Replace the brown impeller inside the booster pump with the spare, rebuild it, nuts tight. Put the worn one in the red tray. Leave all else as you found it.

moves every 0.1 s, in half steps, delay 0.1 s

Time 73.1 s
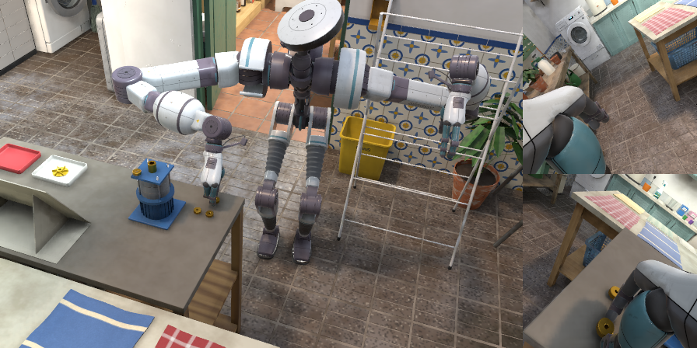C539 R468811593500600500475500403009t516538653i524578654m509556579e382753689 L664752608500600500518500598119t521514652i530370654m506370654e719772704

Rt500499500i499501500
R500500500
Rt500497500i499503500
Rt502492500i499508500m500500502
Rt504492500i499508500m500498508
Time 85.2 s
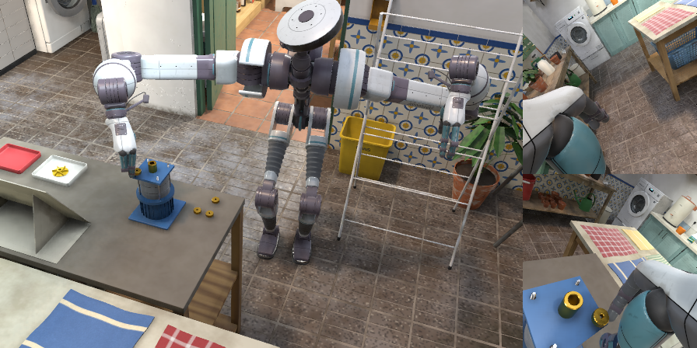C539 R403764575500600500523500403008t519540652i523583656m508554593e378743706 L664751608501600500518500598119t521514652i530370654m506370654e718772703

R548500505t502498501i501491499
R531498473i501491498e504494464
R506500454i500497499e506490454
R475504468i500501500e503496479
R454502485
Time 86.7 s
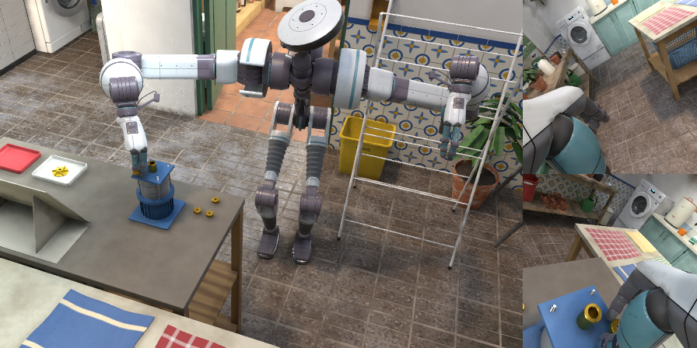C539 R411764577499600500524500403009t521538653i523580655m508554593e378743706 L664752608500600500518500598119t521514652i530370654m506370654e719772703

R475504468i500501500e502496481
R454502485e500494500
R443502484
R447504495t492506499
R460508523t492513498
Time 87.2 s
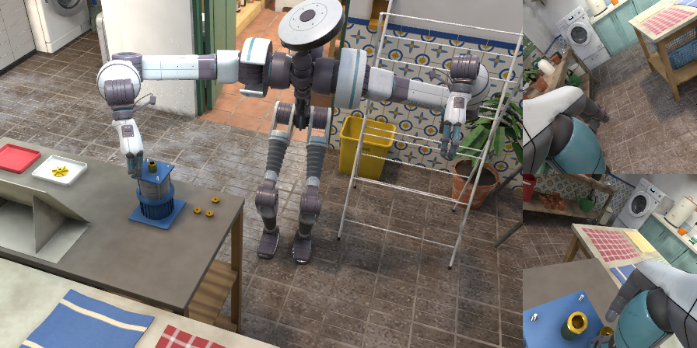C539 R407763571500600500523500403020t529527655i524578654m508554593e379742700 L665752609500600499518501598119t521514652i530370654m506370654e719772704

R492504540t496510498
R525496532t499502500
R548494516t501499500
R554500517
R544502505t501498500i501492499
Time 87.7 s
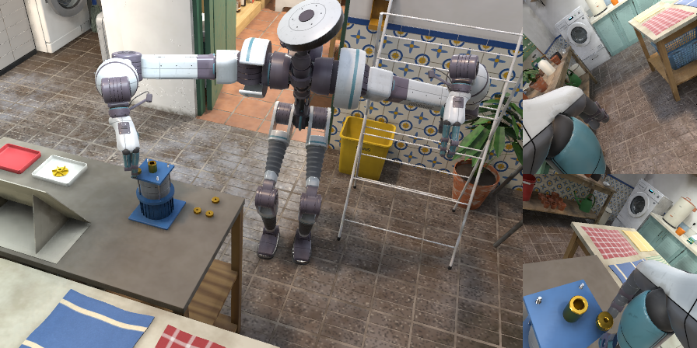C539 R406763575500600499523500403011t520539653i522586656m508554593e378742706 L664751608500600500518500598119t521514652i530370654m506370654e719772704

R529500472i501493499
R506500454i500498500
R478502467
R464502496500496500500i499501500
R469504514498488499500t494504499e497498521
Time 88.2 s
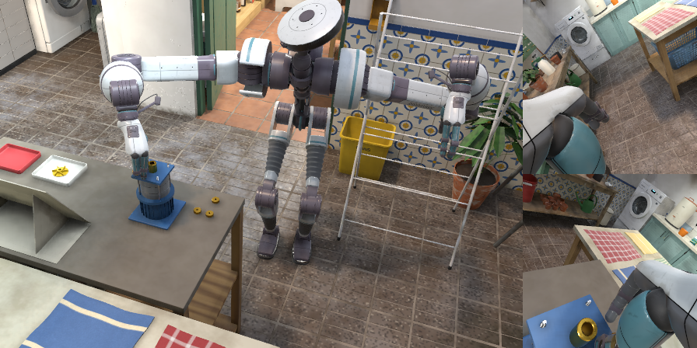C539 R412763571500600500524500403013t527533654i524578655m508554593e379743700 L664752608500600500518500598119t521514652i530370654m506370654e719772704

R480506515498476499500t492507499i500501500e498494514
R491506505500460500500t493508498
R498504499500460500500t497504499i500499500
R501500498500476500500t501505499i501494499m500500498
R500500500t503510498i501491498m501499496
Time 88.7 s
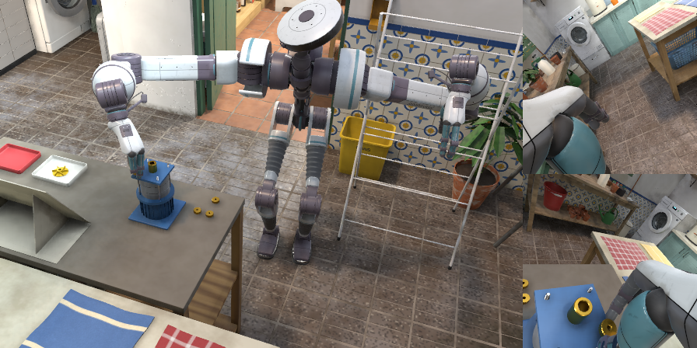C539 R407764573500600500545500411012t519535653i523579655m508554593e379742701 L664752608500600500518500598119t521514652i530370654m506370654e719772703

Rt503511498i501491498
Rt502508498i501494498m500500496
Rt501505499i500497499m500500496
Rt501506499i501496499m500500496
R500500500t501507499m500500496
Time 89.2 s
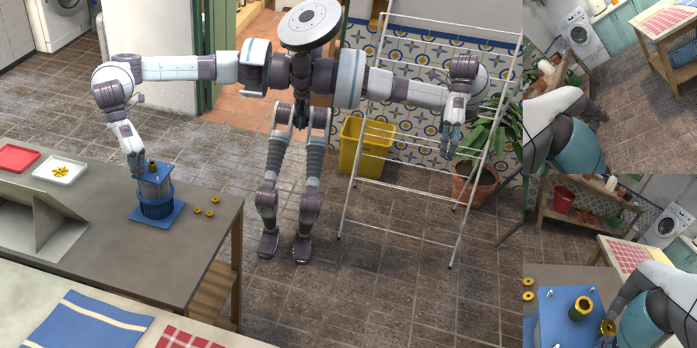C539 R407764573500600500548500412011t520535653i524578655m509554588e379742701 L664752608500600500518500598119t521514652i530370654m506370654e719772703

Ri501495499m500500496
R500498500t501508498i501494498m500500496
R500496500t500507498m500500497
R500492500m500501498
Ri500495499m500501498
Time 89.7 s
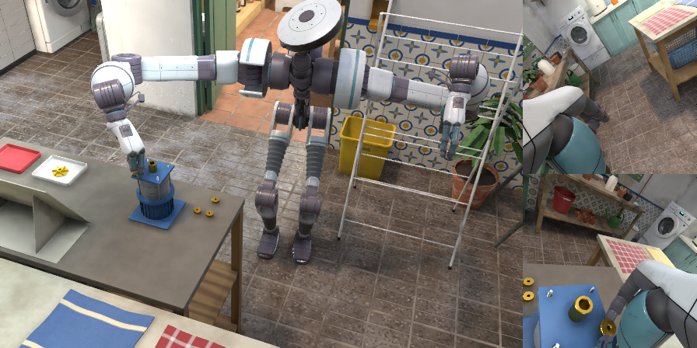C539 R407764573500600500548500412010t520536653i524578654m509554582e379742701 L664752608500600500518500598119t521514652i530370654m506370654e719772703

hold
hold
hold
R501494498
R501486498
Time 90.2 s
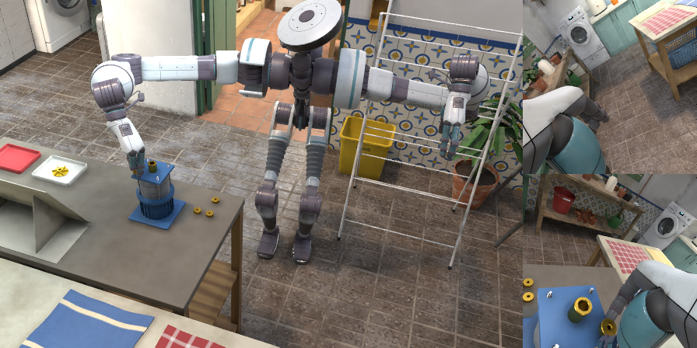C539 R407763573500600500548500412011t520536653i523579655m509555580e379742700 L664752608500600500518500598119t521514652i530370654m506370654e719772703

R502468501500502500500
R505452503500506500500t501507498i501492498m500501500
R522444510500514500500t501506499i501494499
R543448521502522501500
R569462533502530501500
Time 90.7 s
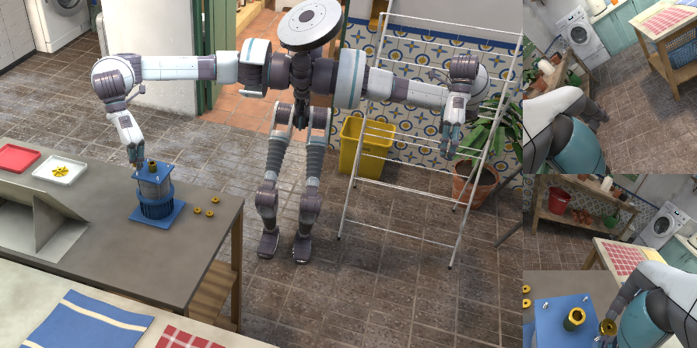C539 R409755574500600500544500410011t520536653i523579655m509556580e379741699 L664752608500600500518500598119t521514652i530370654m506370654e719772703

R585482540500536500500t500507499i501492498
R595508547500536500500t501509498i502490497m500500499
R597528548500536500500t501510498i502489497e494498526
R592548544500534500500t502512497i502488497e496500518
R585560540501532498500t501513496i501487496e498502513
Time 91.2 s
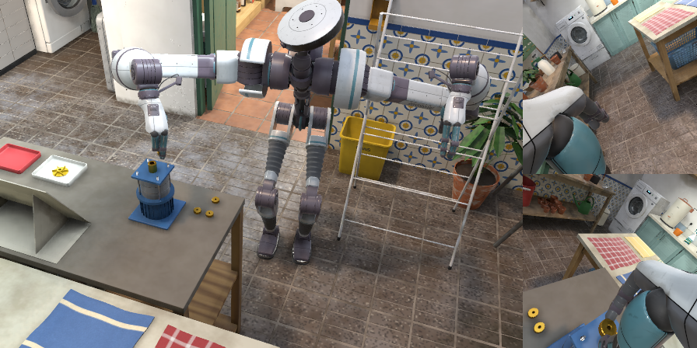C539 R429752584499600500516500401011t520536653i524578655m509556579e378739704 L664752608500600500518500598119t521514652i530370654m506370654e719772703

R577574539501528498500t501514496
R570580533501526498500
R561592529501522498500i502487496
R552596525500520500500
R542604520500518500500
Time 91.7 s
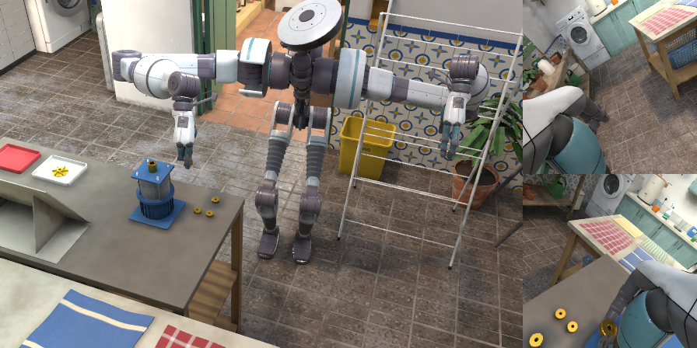C539 R448770593500600500491500400010t519536653i523578655m509556579e378742705 L664752608500600500518500598119t521514652i530370654m506370654e719772704

R534606516500516500500e501520489
R525606512500514500500e500518491
R516600508500510500500
R508590506500508500500
R505574504
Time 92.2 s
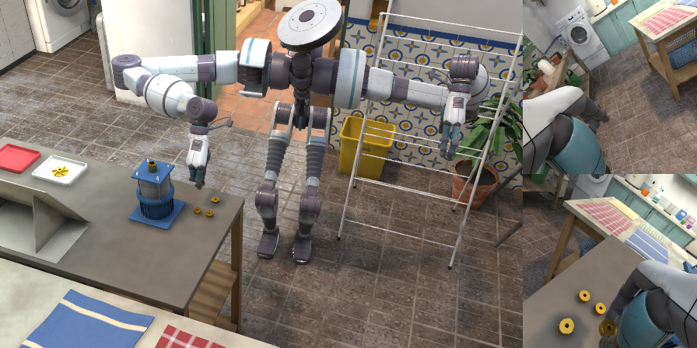C539 R456796596500600500478500402010t519536653i523578655m509556579e379747703 L664752608500600500518500598119t521514652i530370654m506370654e719772703

R502552501500502500500
R502536501
R500518500t503512497i502488496
Rt502507499i501492498
Rt502505499i501495499
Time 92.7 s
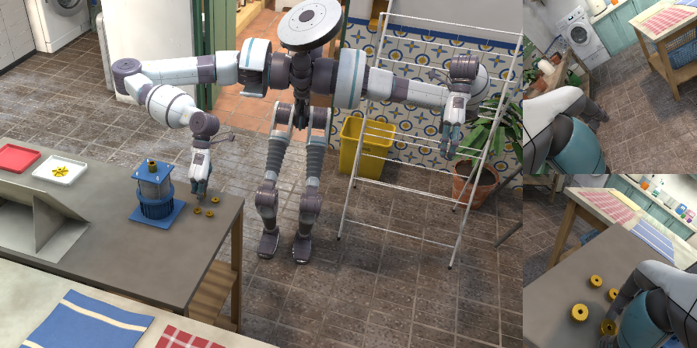C539 R457809597500600501476501403010t519536653i523578655m509556579e379751702 L664752608500600500518500598119t521514652i530370654m506370654e719772703

hold
R500500500m500500501
R500502500
R499506502
R499508502
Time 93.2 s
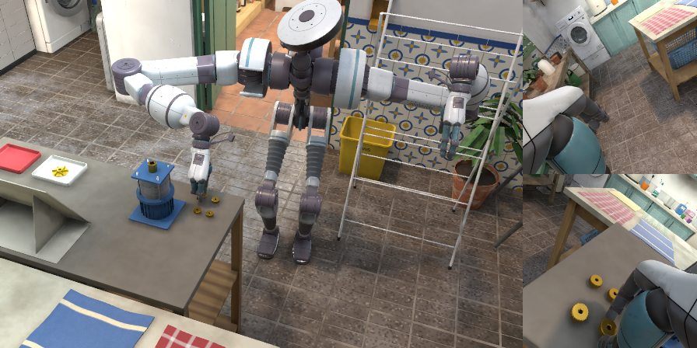C539 R456809597500600500476500403011t520536653i524579655m509556579e379751702 L664752608500600500518500598119t521514652i530370654m506370654e719772703

R500510500
R500512500
R500512500
R500500500t500508498i501493498
Rm500500499
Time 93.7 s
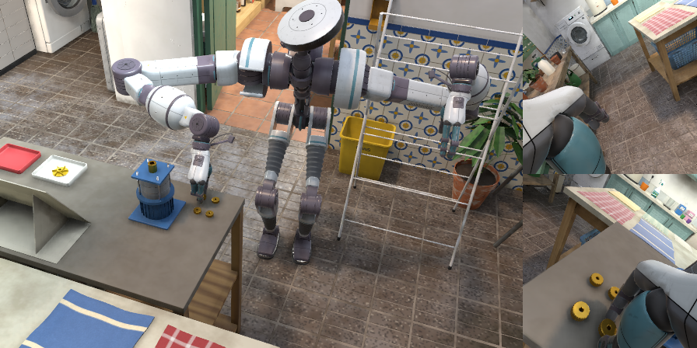C539 R456811597500600500476499403011t520535653i524578655m509556580e379752703 L664752608500600500518500598119t521514652i530370654m506370654e719772703

R500500500
hold
hold
hold
Rt501504499i501496499
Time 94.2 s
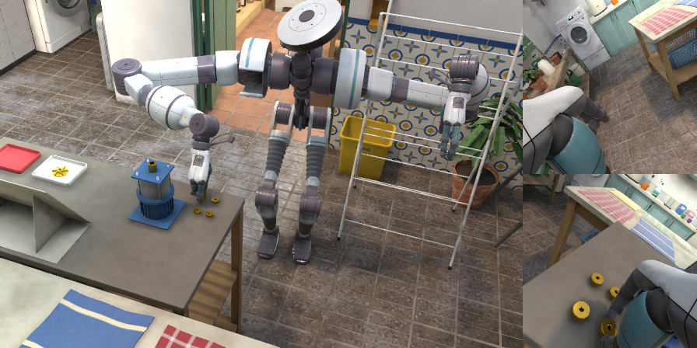C539 R456811597500600500476500403011t519536653i524578655m509556579e379752702 L664752608500600500518500598119t521514652i530370654m506370654e719772703

R500498500t500499500i500499500
Ri500501500
R500500500
Rt500499500i500501500
Ri500501500
Rt500495500i499506500m500500501
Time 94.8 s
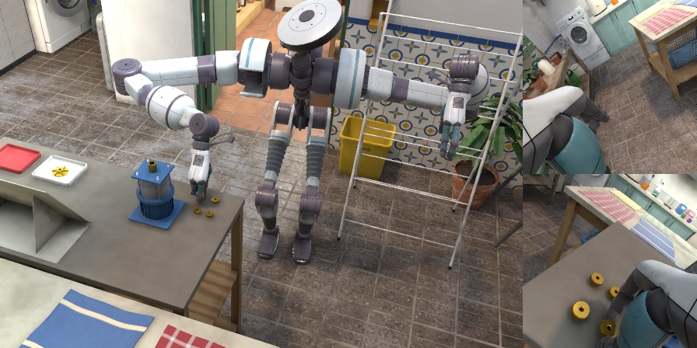C539 R456811597500600500476500403014t519534653i524580655m509556579e379752702 L664752608500600500518500598119t521514652i530370654m506370654e719772703

Rt501494500i498509500m500499506
Rt502495500i499506500m500498509
Rt502498500m500498509
Rm500500507
R500486500i500501500m500500503
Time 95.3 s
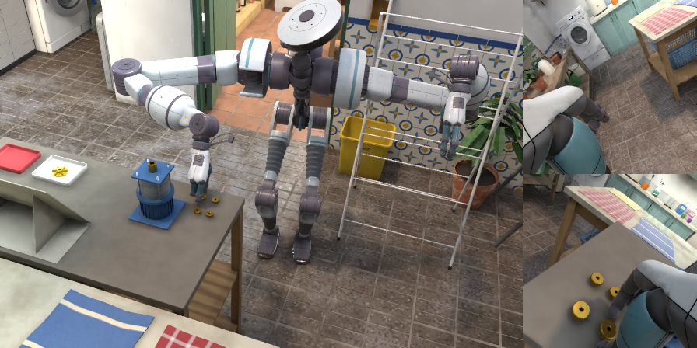C539 R456811597500600500476500403022t520528653i522588655m509553588e379752702 L664752608500600500518500598119t521514652i530370654m506370654e719772703

R500462500m500500503
R498430499500502500500m500501503
R495404497
R489388495500502500500
R483382490e500464496
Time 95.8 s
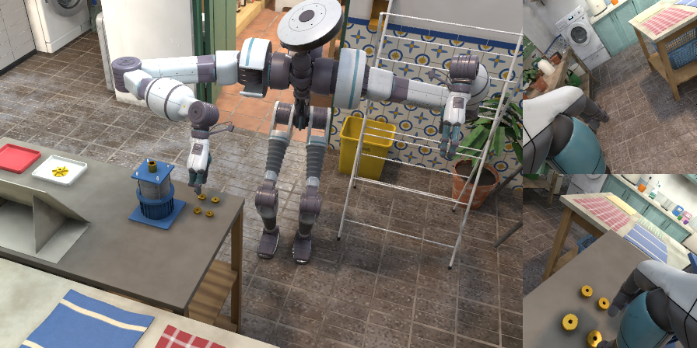C539 R456796597500600500475500403023t521528653i522589655m509555593e379749702 L664752608500600500518500598119t521514652i530370654m506370654e719772703

R476384486500502500500
R467384482
R455390479502504501500
R442396473
R430408465500506500500e502478492
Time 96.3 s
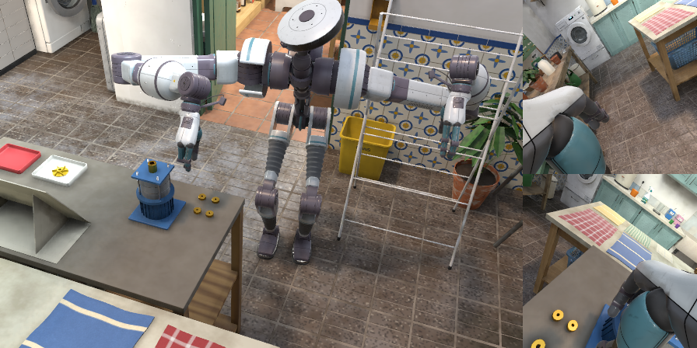C539 R448767593500600500473500404023t521528653i522589655m509555593e379741701 L664752608500600500518500598119t521514652i530370654m506370654e719772703

R420420460500506500500e500480496
R411438458500506500500e503486495
R408458456499506502500e503494495
R415480460499506502500e499500497
R431502467499506502500e497504501
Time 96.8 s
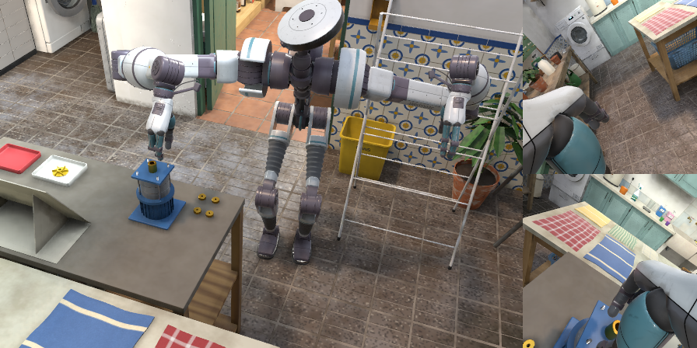C539 R427751583501600500468501405023t521528653i522589655m509555593e379738700 L664752608500600500518500598119t521514652i530370654m506370654e719772704

R455518479e498504504
R477526489
R493522497
hold
hold
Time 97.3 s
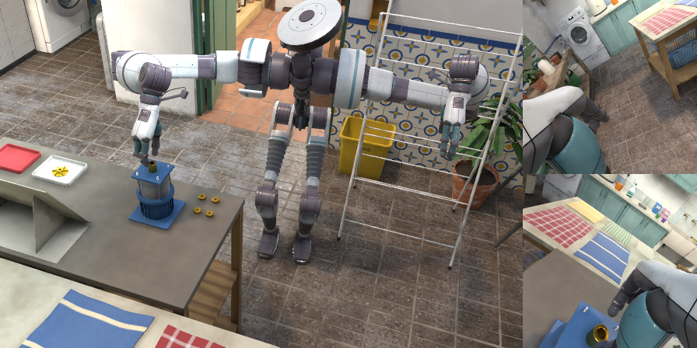C539 R419755579500600500467500406023t521528653i522589655m509555593e379739701 L664752608500600500518500598119t521514652i530370654m506370654e719772703

hold
R503520499
R503536499
R500542500
R498530499
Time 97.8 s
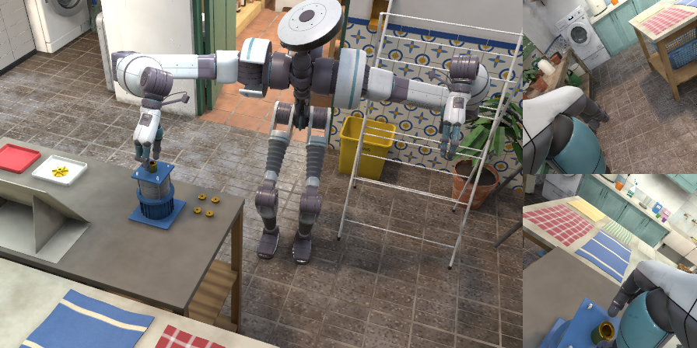C539 R419759579500600500466500406023t521528653i522589655m509555593e379740701 L664752608500600500518500598119t521514652i530370654m506370654e719772704

R500518500
hold
hold
hold
Rt501503500i500496500
Rt500505500i500495500
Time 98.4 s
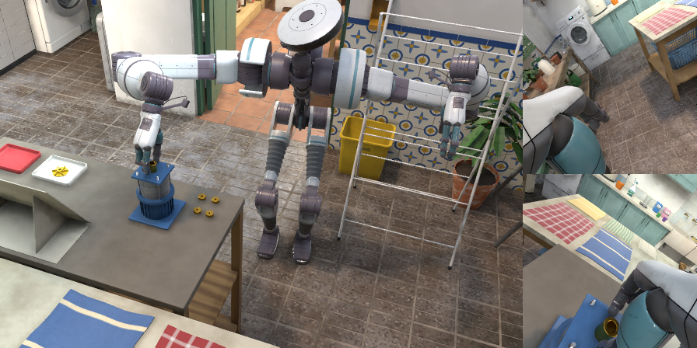C539 R419762579500600500466500406023t521528653i522589655m509555593e379741703 L664752608500600500518500598119t521514652i530370654m506370654e719772704

Ri500495500
Rt500504500i500495500
Rt501503500i501495500
Rt501499500i501495500
Rt500498500i500495500
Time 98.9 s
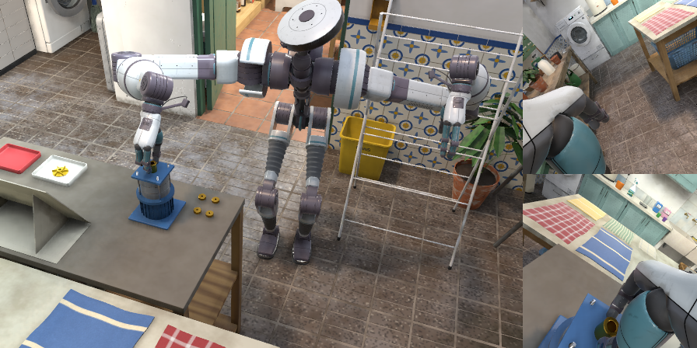C539 R419762579500600500466500406014t521533653i523581655m509555593e379741703 L664752608500600500518500598119t521514652i530370654m506370654e719772703

Ri500495500
Rt500504499i500496499
Rt501514497i502488496m500500497
Rt502522495i503481493m500499496
Rt502523494i503479492
Rt503523493i504478492m500500496
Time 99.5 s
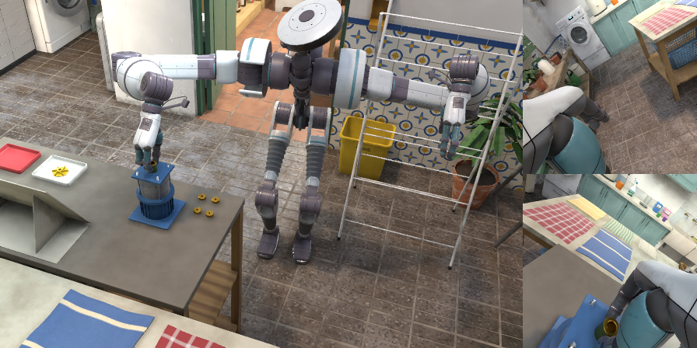C539 R419763579500600500466500406011t521534653i524577654m509554590e379741703 L664752608500600500518500598119t521514652i530370654m506370654e719772703

R500496500m500500496
R500482500m500500496
R500460500t503522494m500500496
R496440500
R488432503m500500496
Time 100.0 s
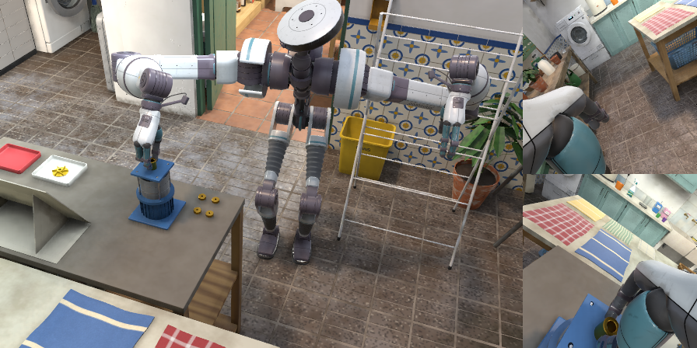C539 R419758579500600500467500406010t521535653i524576654m509554584e379740702 L664752608501600500518500598119t521514652i530370654m506370654e719772703

R465442508500498500500e500484509 Le500500500
R436458514500494500500m500500496e497488530
R407480518500492500500
R392502522500492500500
R388520522500494500500m500501499
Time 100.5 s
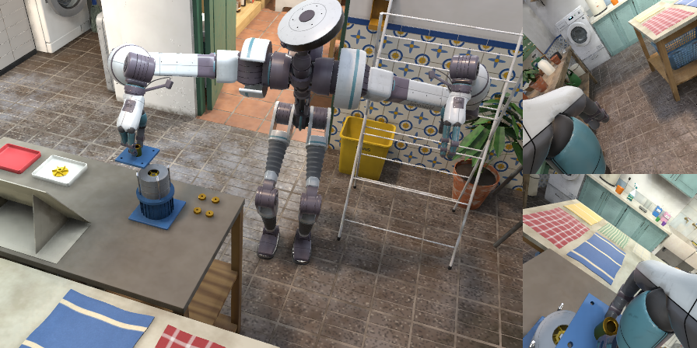C539 R405748582500600500471500404011t522535653i524576654m509555579e378738705 L664752608500600500518500598119t521514652i530370654m506370654e719772704

R390534521500494500500
R395540521500494500500
R399548521500494500500
R402554520
R406562520497494501500
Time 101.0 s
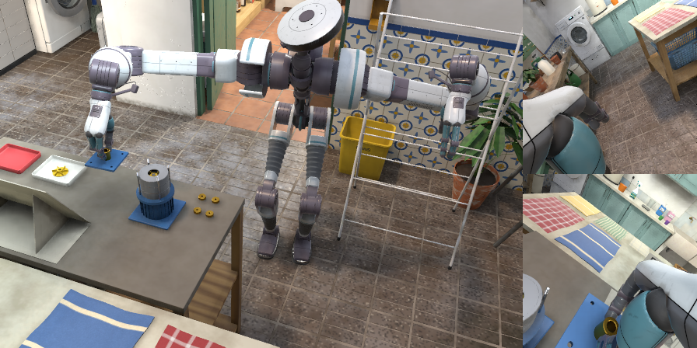C539 R378758587500600501476501403011t522535653i524576654m509555578e377742718 L664752608500600500518500598119t521514652i530370654m506370654e719772704

R411570520499494502500
R416576518500494500500
R424584515500496500500
R432590512498496499500
R446596512499496502500
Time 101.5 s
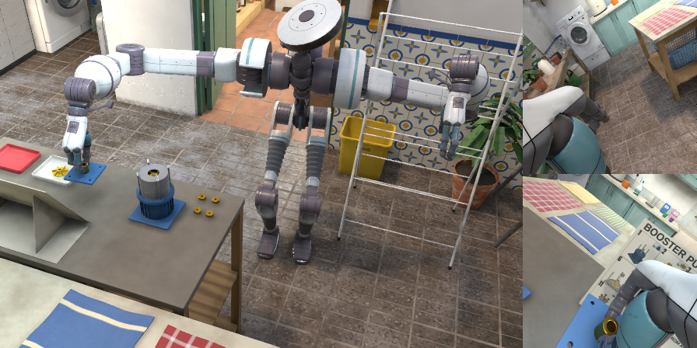C539 R357777591500600500480501402011t522535653i524576654m509555578e378744726 L664752608500600500518500598119t521514652i530370654m506370654e719772704

R457598511
R472594507500498500500
R485582504498498499500
R496562500
R500544500
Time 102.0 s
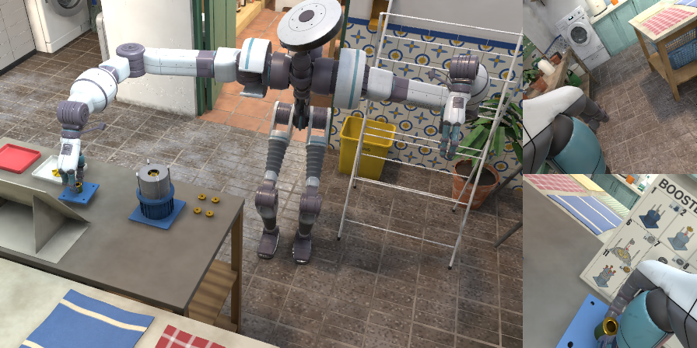C539 R348800593500600500483500401011t522535653i524576654m509555578e378746728 L664752608500600500518500598119t521514652i530370654m506370654e719772704

R502526501
hold
hold
hold
hold
R500498500
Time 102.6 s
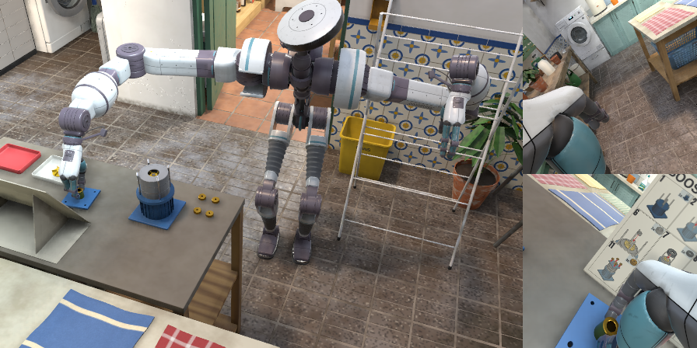C539 R348805593500600500483500401011t522535653i524576654m509555578e378747729 L664752608500600500518500598119t521514652i530370654m506370654e719772704

R499500502
R500504504
R500506504
R501508503
R500510500
R500512500
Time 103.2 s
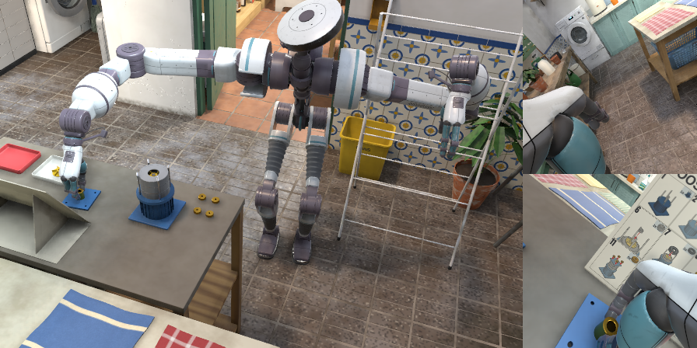C539 R348807593500600500483500401011t522535653i524576654m509555578e378747729 L664752608500600500518500598119t521514652i530370654m506370654e719772704

R500498500
hold
hold
R500498500
hold
hold
